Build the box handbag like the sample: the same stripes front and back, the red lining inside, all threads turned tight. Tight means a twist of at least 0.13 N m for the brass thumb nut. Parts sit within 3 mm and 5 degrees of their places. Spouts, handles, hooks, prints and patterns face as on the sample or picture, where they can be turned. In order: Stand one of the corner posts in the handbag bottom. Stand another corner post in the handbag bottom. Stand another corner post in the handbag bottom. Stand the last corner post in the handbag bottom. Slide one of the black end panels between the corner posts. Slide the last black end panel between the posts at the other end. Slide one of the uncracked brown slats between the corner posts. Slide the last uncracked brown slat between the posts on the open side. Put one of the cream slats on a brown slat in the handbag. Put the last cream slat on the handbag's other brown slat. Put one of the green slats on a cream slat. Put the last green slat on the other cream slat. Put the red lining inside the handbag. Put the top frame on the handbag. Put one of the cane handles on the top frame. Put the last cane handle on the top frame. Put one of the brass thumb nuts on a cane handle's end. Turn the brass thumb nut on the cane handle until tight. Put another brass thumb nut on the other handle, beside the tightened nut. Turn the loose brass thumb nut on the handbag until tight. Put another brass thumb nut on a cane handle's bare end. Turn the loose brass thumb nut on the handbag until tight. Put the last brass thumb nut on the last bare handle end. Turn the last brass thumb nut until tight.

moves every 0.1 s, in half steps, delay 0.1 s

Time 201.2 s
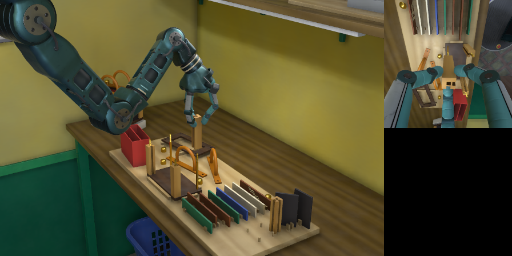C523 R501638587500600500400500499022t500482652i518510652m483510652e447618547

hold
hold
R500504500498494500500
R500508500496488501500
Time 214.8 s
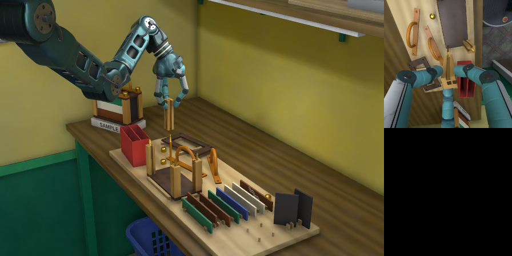C523 R480638623500600500401500516022t500482652i517510652m482510652e438605569

hold
R502502500500502500500
R502506500500504498500t500509496i491493496m509494496
R502508500499506496500i491493496m509494496
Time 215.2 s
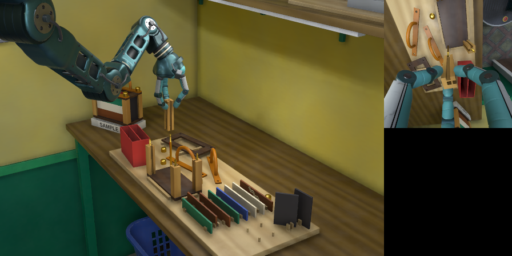C523 R480639623501600500402501518022t500482652i517510652m482510652e438605569

R500510500i491493496m509494496
R500510500i491493495m509494496
R498510500i491493495m509494496
R500510500i491493495m509494496
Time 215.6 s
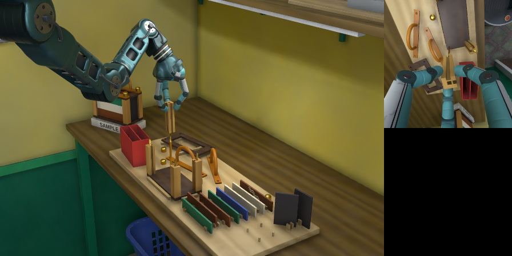C523 R480641623502600500402502519022t500482652i517510652m482510652e437605569

R500510500i491493495
R500512498i491493495
R500512498i491493495
R500510500i491493495
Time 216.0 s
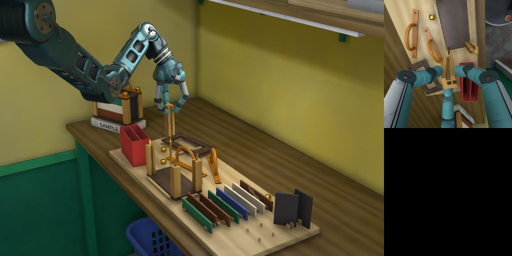C523 R480644623502600500402502519022t500482652i517510652m482510652e437606569

R500508500i491493495m509494495
R500508500i491493495m509494495
Ri491493496
Ri491493496m508494496
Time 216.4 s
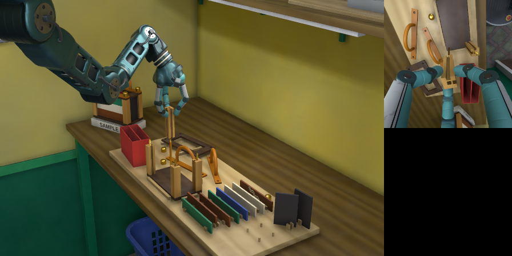C523 R480645623502600500402502519022t500482652i517510652m483510652e437606568

Ri491493495m508494496
Rt500508497i493494496m507495497
R500500500t500506497i494495497m505496498
R500506500i494495497m505496497
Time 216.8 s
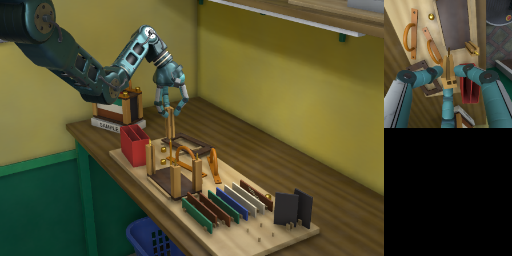C523 R480645623502600500402502519023t500481652i517510652m482510652e437606568

R500518500i494495497m505496497
R500534500499500502500i494495497m506496497
R500550500i494494497m506496497
R502560500i494494497m506495498
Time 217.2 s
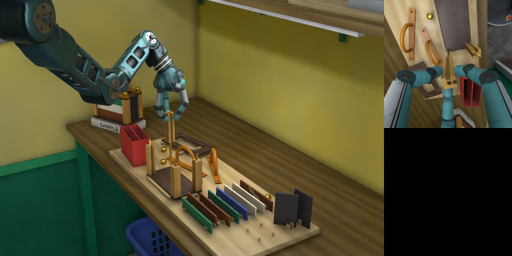C523 R480652623501600499402501519023t500481652i517510652m482510652e437607568

R500566500t500507497i494494496m506495497
R500568500500500500500i494494496m506495497
R500566498498500500500i493494496m507495496
R500558500t500508496i492493496m508494496
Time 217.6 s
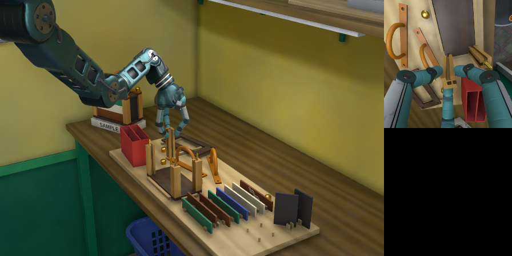C523 R480667623500600498402501519023t500481652i517510652m482510652e437608567

R500542500t500509496i491493496m508494496
R500524500i491492495m508494496
R500510500t500505498i495496498m505497498
R500504500t500501500i499500500m501500500
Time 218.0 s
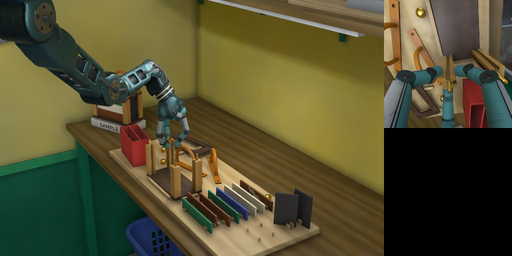C523 R480673623500600498402501519023t500481652i517510652m482510651e437607568

R500502500t500499500i501500500m499500500
Rt500498500i501501500m499501500
Rt500498499i502501499m498501499
Rt500498500i502501500m498501500
Rt500498500i502501500m498501500
R500496498t500497500
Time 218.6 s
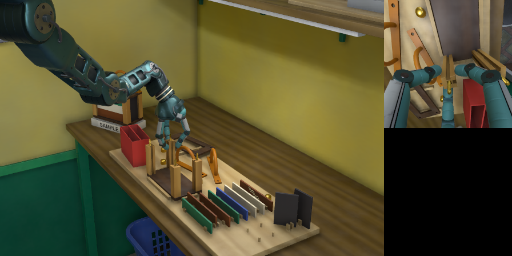C523 R480673623500600498402501519029t500478652i520511652m480512651e437607568

R500484498i501501500e500484500
R500466500t500498500i501501500m499500501e500464502
R500452500e500454502
R500450500e500456500
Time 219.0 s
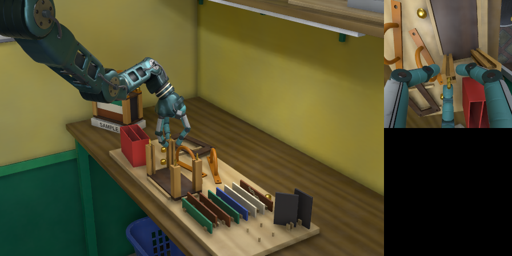C523 R480668623500600498402501519033t500475652i521512652m479512652e437601567

R500454500e500458500
R500462500e500458500
R500478498e500468502
hold
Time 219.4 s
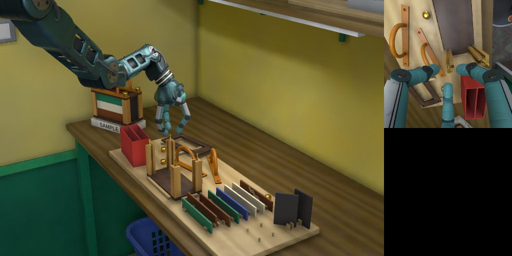C523 R480659623500600498402501519033t500475652i521512652m478512653e437593567

hold
hold
hold
R500498500
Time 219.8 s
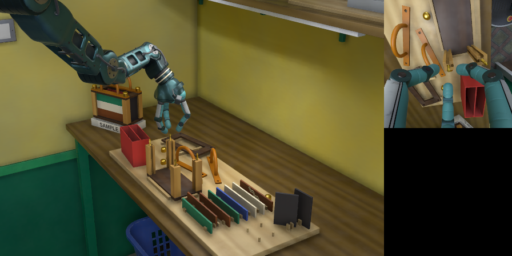C523 R480659623500600498402501519033t500475652i521512652m478512653e437593567

R500490500
R500482500
R500476500
R500478500
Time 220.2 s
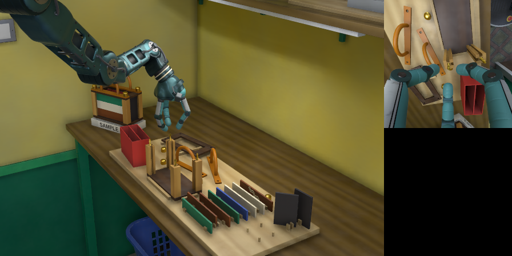C523 R480656623501600498402501519033t500475652i521512652m478512653e437593567

R500486500
hold
hold
hold
B500500497
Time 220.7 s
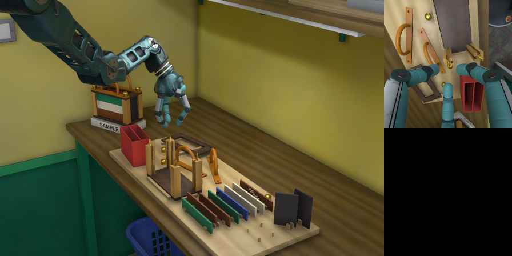C523 R480654623500600498402501519033t500475652i521512652m478512653e437593567

B499500486
B497500471
R501500498 B495500456
B494500445
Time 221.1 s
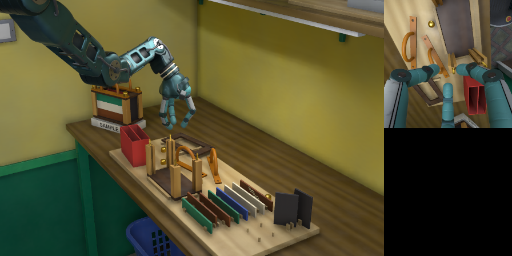C523 R488654616500600498404501526033t500475652i521512652m478512653e440593563

R501498496 B493500435
B492500429
R501500498 B492501426
B493501426
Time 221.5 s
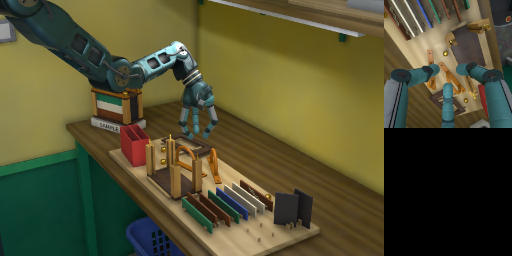C523 R506654593500600498411501546033t500475652i521512652m478512653e448593551

B493501431
B493500439
B494500449
R499500502 B496500460
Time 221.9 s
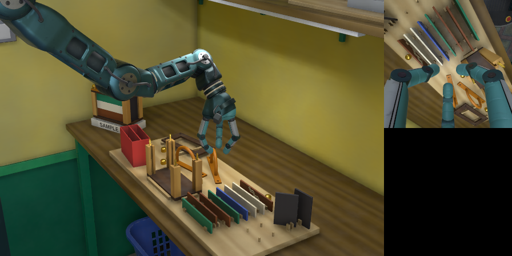C523 R518654569499600498421501561033t500475652i521512652m478512653e453593539

B498500475
R501500504 B500500489
R499500504 B507500495
B520500492
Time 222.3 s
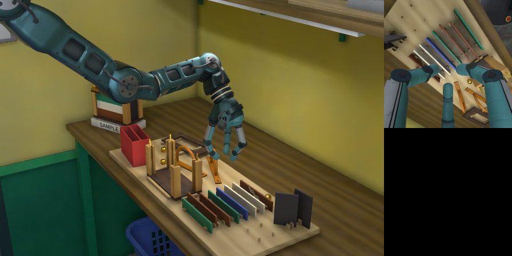C523 R521654563500600498424501565033t500475652i521512652m478512653e456593536

B535500485
B547499478
R515506492 B555499473
B560499472
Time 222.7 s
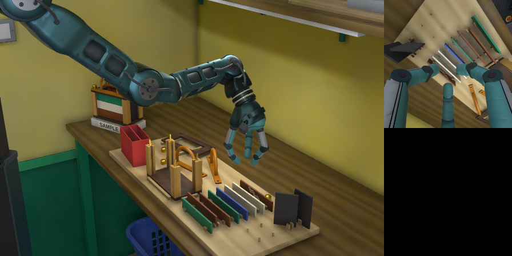C523 R542654550500600498428501570033t500475652i521512652m478512653e475593527

B560499472
B556499473
B550499476
B540499481
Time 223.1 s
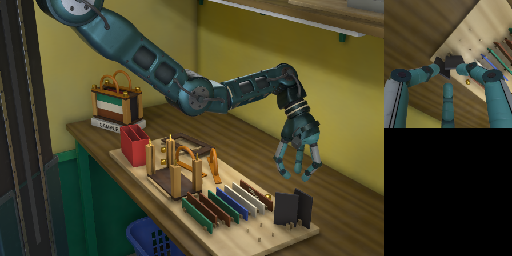C523 R570654532499600498434501575033t500475652i521512652m478512653e500593514

R497498503 B527499487
B513500495
B503500505
B499500518
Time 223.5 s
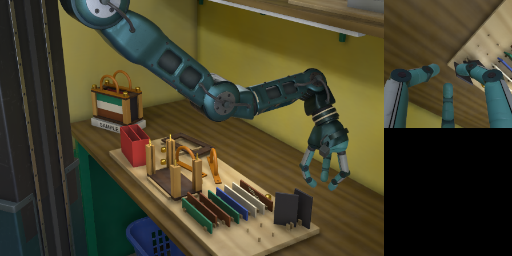C523 R578654526499600498436500577033t500475652i521512652m478512653e508593510

B499500533
R499500502 B499500546
B500500557
B500500565
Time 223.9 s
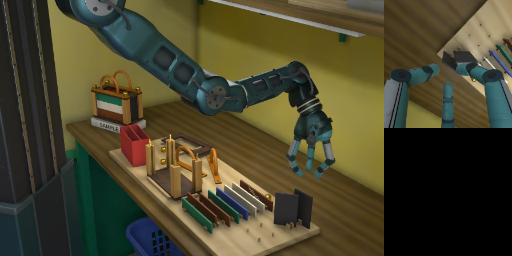C523 R571654544499600498427501568033t500475652i521512652m478512653e504593519

R499500502 B501500571
B500500574
B500500575
B500500573
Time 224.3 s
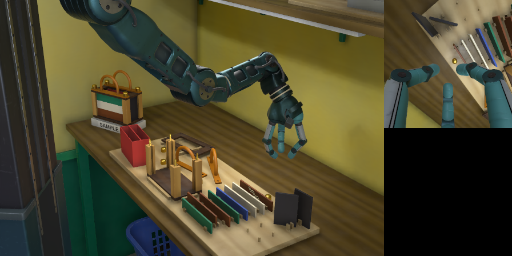C523 R555654573500600498414501550033t500475652i521512652m478512653e496593534

B500500568
B500500560
B500500550
R501500498 B500500537
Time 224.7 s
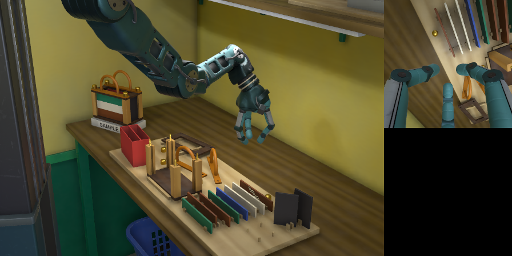C523 R538654594500600498406501534033t500475652i521512652m478512653e486593545

B500500523
B500500510
R503500497
hold
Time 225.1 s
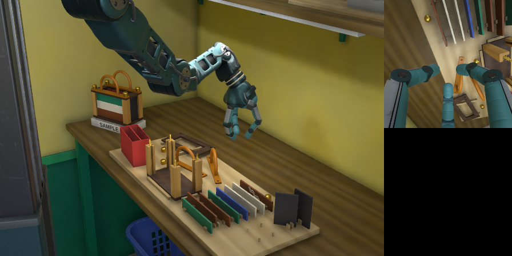C523 R533654598500600498404501529033t500475652i521512652m478512653e484593547

hold
hold
hold
R504500491500502500500t500504500i496498500m504497500
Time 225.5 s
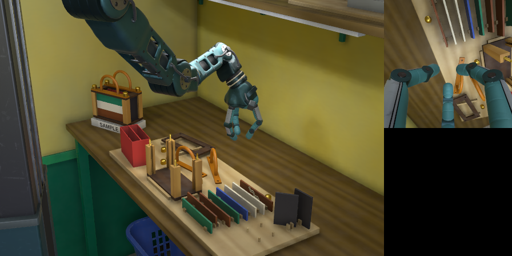C523 R534654598500600498404501530033t500475652i521512652m478512653e484593547

R509500479500506500500
R523500453502512500500t500504500i496498500m505497500
R534500430504518499500t500501500i499499500m502499499
R542500413504522499500t500504499i495497498m506497498
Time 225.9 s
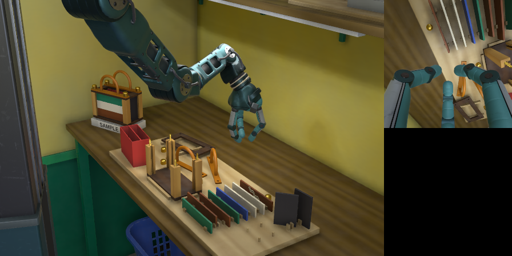C523 R538654589501600499407501537024t500479652i518510652m483510652e485598540

R545498406504526499500t500501500i499499500m501499500
R547500406504526499500t500501499i498499499m502499499
R547500406504524499500t500504499i495497498m505497498
R547500406504524501500t500500501i500500501m501500500
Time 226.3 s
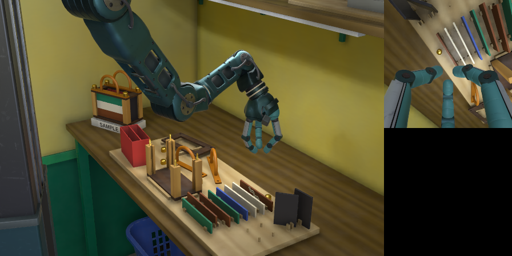C523 R548654568501600503416499554017t500482651i514508651m487508651e488604529

R545504406504526501500t500502499i497498499m503498499
R543516409504526499500t500499501i503502502m496502502
R540530414502524500500i502501501
R533550432502518500500
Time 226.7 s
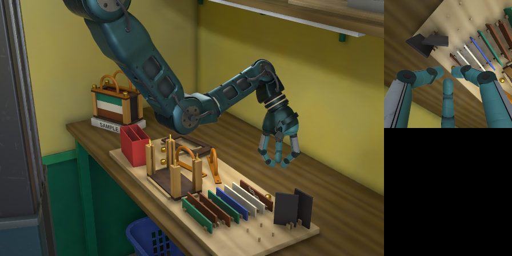C523 R557657549502600506427497569018t500482652i515509652m486508652e491607519

R523562453502512500500
R512552474500506500500
R504530493
R500512502
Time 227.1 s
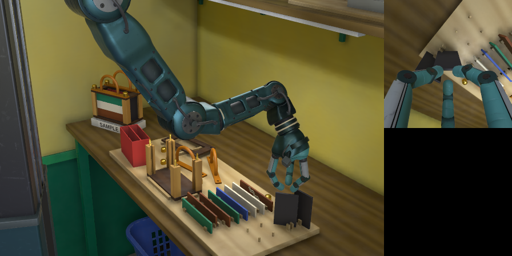C523 R561668542502600507432496573019t500482652i515509652m484509652e492607516

hold
R500500500
hold
hold
R500506500
